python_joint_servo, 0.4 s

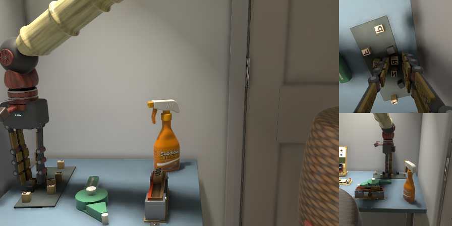R joints 28 51 40 30 0 59 85, 713 -362 37, -1 1 -100, 92 -39 -1, 30. Torso joints 127. Base. Camera 542 492 381, -18 -95 -24, -98 19 -1
arm.servo_j([0.489, 0.896, 0.700, 0.530, 0.002, 1.023, 1.485])
arm.gripper.move(0.030)
torso.move(0.127)
base.move(0.000, 0.000, 0.000)

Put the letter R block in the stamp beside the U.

arm.servo_j([0.487, 0.896, 0.703, 0.531, -0.007, 1.018, 1.492])
arm.gripper.move(0.000)
